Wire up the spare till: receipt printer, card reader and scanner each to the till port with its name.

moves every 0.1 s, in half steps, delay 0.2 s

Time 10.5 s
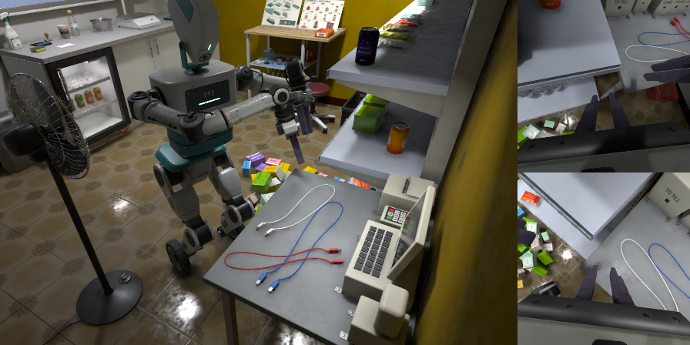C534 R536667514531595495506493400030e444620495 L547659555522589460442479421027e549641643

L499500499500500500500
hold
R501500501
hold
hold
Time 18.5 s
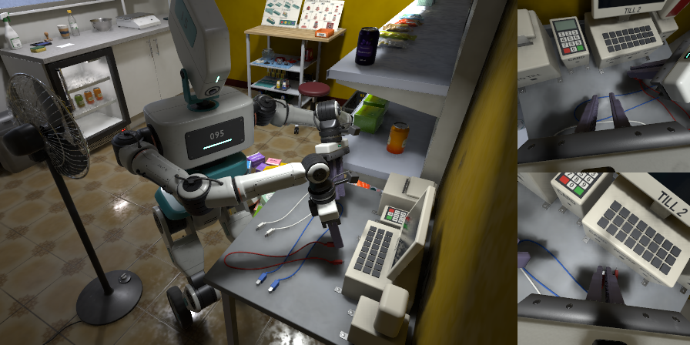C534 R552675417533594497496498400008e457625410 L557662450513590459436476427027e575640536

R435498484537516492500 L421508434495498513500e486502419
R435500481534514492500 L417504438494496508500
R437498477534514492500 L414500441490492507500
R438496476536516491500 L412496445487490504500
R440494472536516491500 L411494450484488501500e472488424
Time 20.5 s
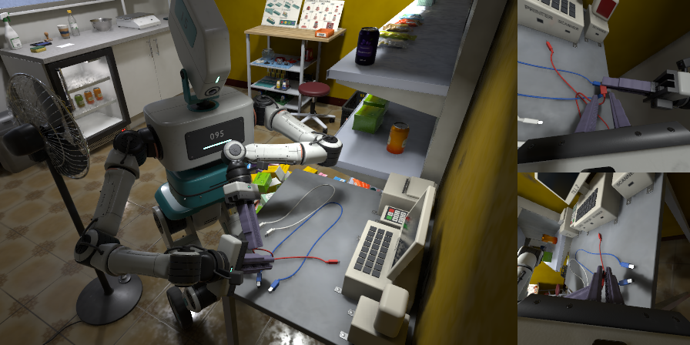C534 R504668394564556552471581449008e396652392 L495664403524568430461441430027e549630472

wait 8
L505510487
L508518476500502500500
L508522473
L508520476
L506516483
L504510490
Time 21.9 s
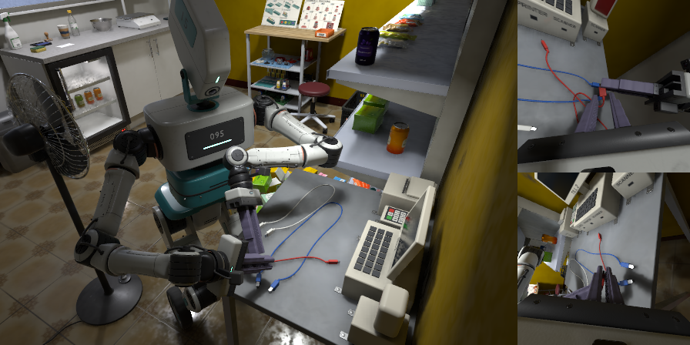C534 R504668394564556552471581449008e396652392 L496667399523568430460441430027e549632473

hold
hold
L500500500500500500473
hold
hold
hold
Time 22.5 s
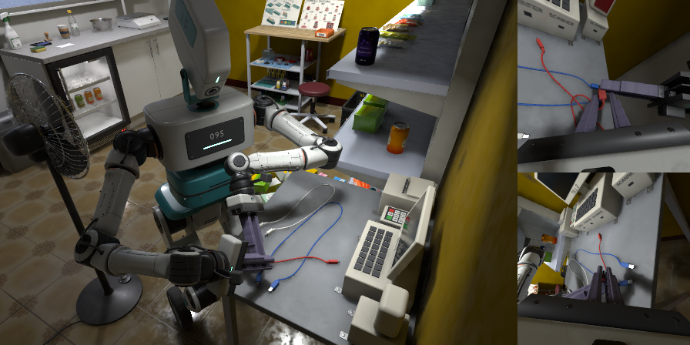C534 R504668394564556552471581449008e396652392 L497669396523568430460441430027e549633473

hold
hold
R500500500500500500516
hold
hold
hold
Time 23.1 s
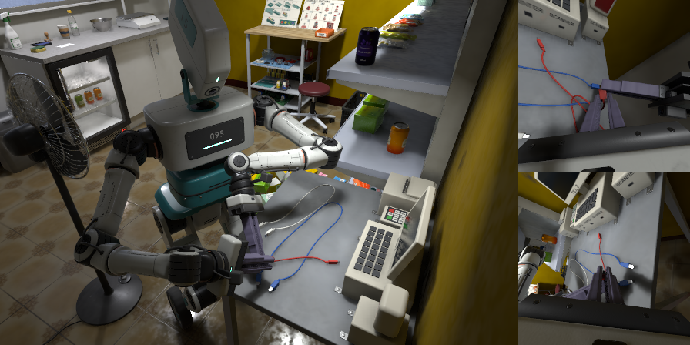C534 R504668394564556552471581449009e396652392 L497670396523568430460441430016e549633473

R496496496
R488488487
R477476475
R467466465
R468464464496500501500 L513502507504500499500
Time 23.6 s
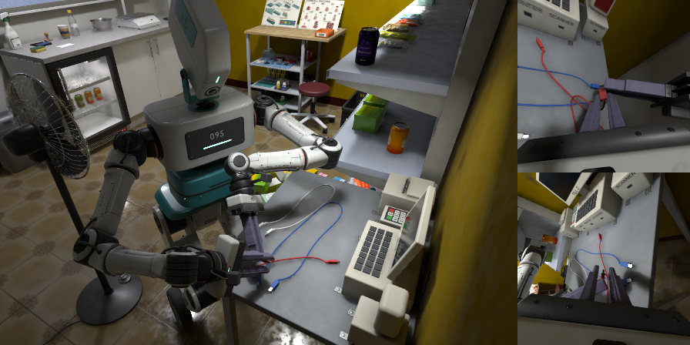C534 R502666392564556552471581449024e395652391 L497669396523568430460441430016e549633473

R481472471493502504500 L536504524511500495500
R498480480486504508500 L563504537516500490500
R510484485477504514500 L582506549522500488500e546476542
R517488489471504516500 L595508556526500487500
R520490495471504516500 L599508558527498485500
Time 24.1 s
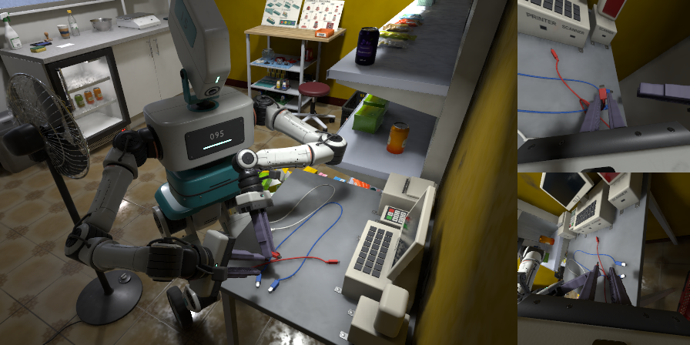C534 R497659384563563546467575443024e394645389 L506670402526572436457449425016e554632477

R521492496471506516500 L598506559527498485500
R523492495471506516500 L598506559527500485500
R523492495471506516500 L598506559527500485500
R523492495473504515500 L598504559526498484500e530476552
R523492495471504513500 L598506553524498485500
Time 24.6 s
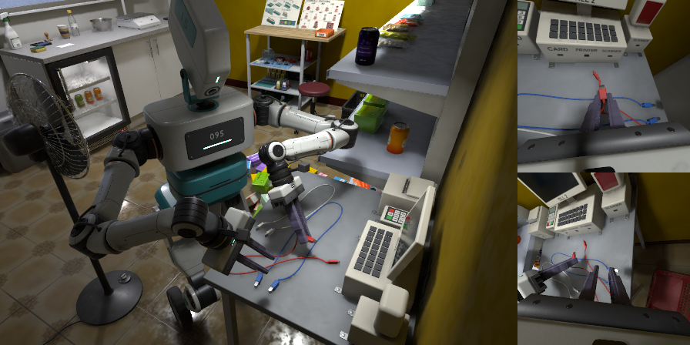C534 R503656383553581523454551427024e401636387 L533672418537582456452476416016e566626492

R523492495470506515500 L599512544524500488500
R518490496474506513500 L593516525519500491500
R514492498480504511500 L575522503510500493500
R509496497487502507500 L548520490504500496500
R504498499 L523512492
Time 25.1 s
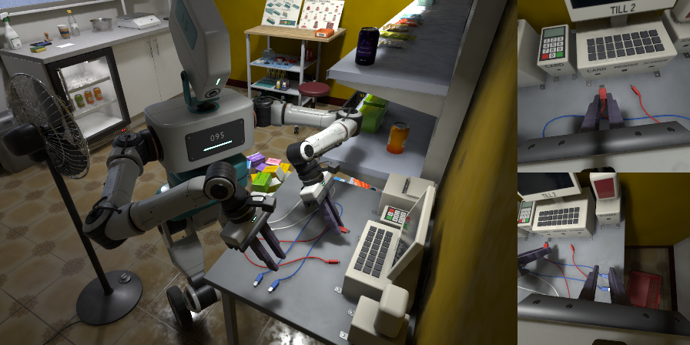C534 R508654382542591499446525420024e412627386 L558675429546585473451498413016e573623506

L507504496
hold
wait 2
L501500499
L504498496
L509498495
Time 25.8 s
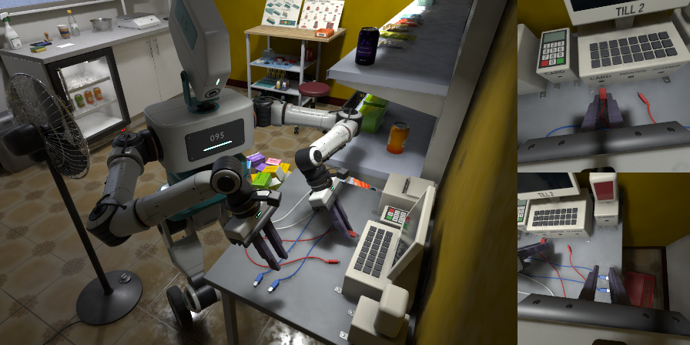C534 R509653381541591495445520419024e414625387 L563678428547584474451500413016e574624508

L510498493
L510498493
L509500495
L509500495
L511498495
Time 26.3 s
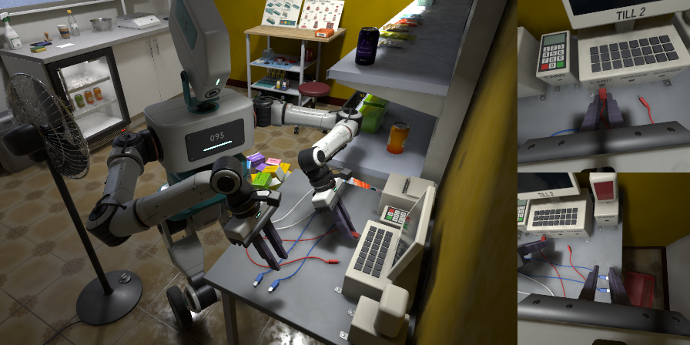C534 R509653381541591495445521419024e414625387 L565677427547584474451500413016e574624508

L514498492
L519498491
L520498489
L522500488
L522498488
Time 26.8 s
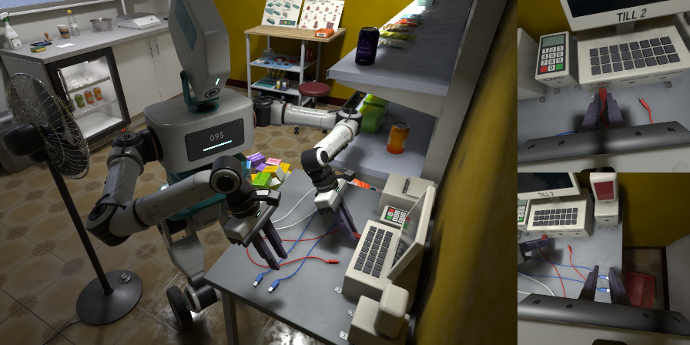C534 R509653382541591495445521419024e414625387 L566677426546585474451500413016e573624508

L523498486
L527500485
L532500481496498496500
L503504497500500500500
hold
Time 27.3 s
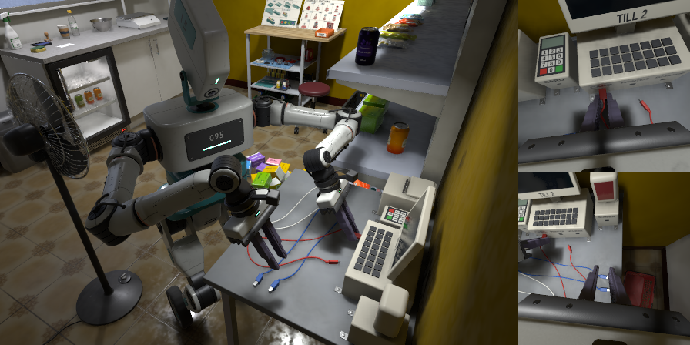C534 R509653382541591495445521419024e414625387 L567677426545586475450501413016e573624508

hold
hold
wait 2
L500504500
L496504501
hold
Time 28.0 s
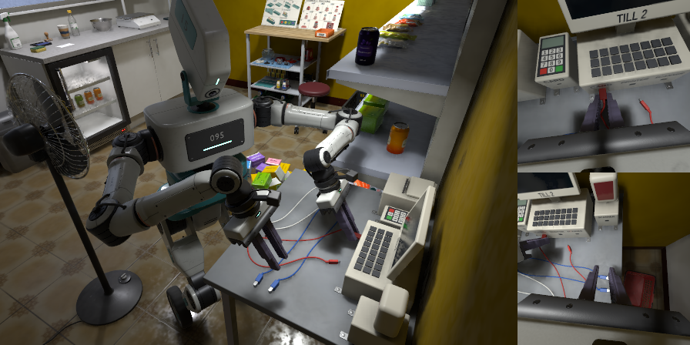C534 R509653381541591495445521419024e414625387 L567677426545586475451501413016e573624508

hold
L500500500500500500500
hold
hold
hold
L500500500500500500514
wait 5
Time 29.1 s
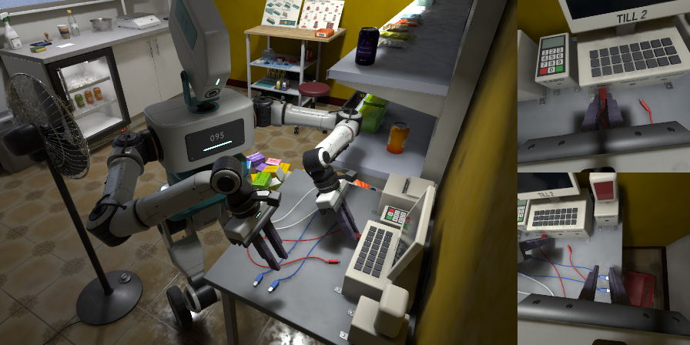C534 R509653381541591495445521419024e414625387 L567677426546585475451501413016e573624508

R501500501500500500505 L499498501
R509506519496494501500 L487484510501500501500
R522512540490486501500 L475466518500502500500
R538516560484478501500 L486454532494512497500
R555520569482472504500 L512454544487520493493
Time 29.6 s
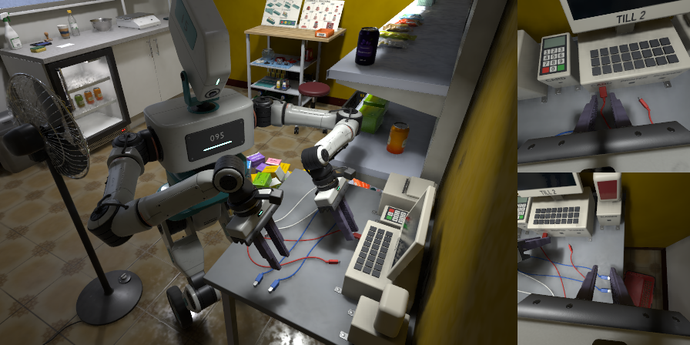C534 R511654384540591495447518417029e415625387 L565675427545586475450501413030e574624508

R572520570481468507500 L535470552483526494500
R582520560483468508500 L544488555484528498500
R588520549484468510500 L522498561491522511500
R594520541486470511500 L490500565498514524500
R594530532487472512500 L470500556505508528500
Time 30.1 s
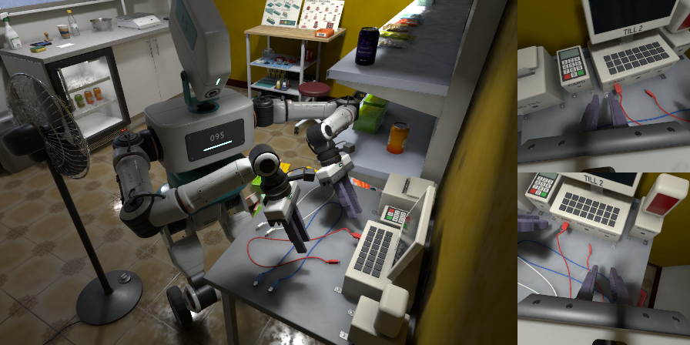C534 R528660401537592491472502404029e431624392 L571667440541580456434493425023e577623532

R590540528488474511500 L465502544506502527500
R568550516491482505500 L471502530507500521500
R541554505496490501500 L480500519505500514500
R520542498 L490500510504500507500
R509520497499500499500
